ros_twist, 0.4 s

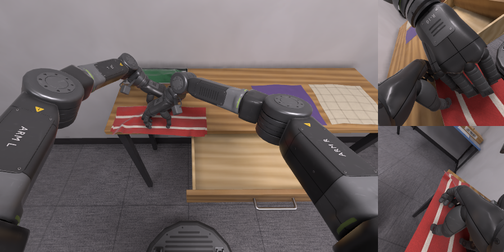R 508 123 840, -6 1 -100, 2 100 1, 57, tips 15 11 124, 21 83 125, 4 83 125, -12 84 121, -27 86 109. L 600 123 840, -5 -2 -100, 0 100 -2, 58, tips 15 -10 124, 21 -83 125, 4 -83 125, -13 -84 121, -28 -86 110. Base. Head 0 50. Camera 90 1 1379, 61 0 -79, 0 -100 0

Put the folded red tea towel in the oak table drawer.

right_twist: {linear: {x: 0.000, y: 0.000, z: -0.016}, angular: {x: 0.00, y: 0.00, z: 0.00}}
right_gripper: {position: 0.058}
right_thumb: {thumb_x: 0.000, thumb_y: 0.000, thumb_z: 0.000}
right_index: {index_x: 0.000, index_y: 0.000, index_z: 0.000}
right_middle: {middle_x: 0.000, middle_y: 0.000, middle_z: 0.000}
right_ring: {ring_x: 0.000, ring_y: 0.000, ring_z: 0.000}
right_little: {little_x: 0.000, little_y: 0.000, little_z: 0.000}
left_twist: {linear: {x: -0.002, y: -0.001, z: -0.016}, angular: {x: 0.00, y: 0.00, z: 0.00}}
left_gripper: {position: 0.058}
left_thumb: {thumb_x: 0.000, thumb_y: 0.000, thumb_z: 0.000}
left_index: {index_x: 0.000, index_y: 0.000, index_z: 0.000}
left_middle: {middle_x: 0.000, middle_y: 0.000, middle_z: 0.000}
left_ring: {ring_x: 0.000, ring_y: 0.000, ring_z: 0.000}
left_little: {little_x: 0.000, little_y: 0.000, little_z: 0.000}
cmd_vel: {linear: {x: 0.000, y: 0.000}, angular: {z: 0.000}}
head: {pan: 0.00, tilt: 0.00}
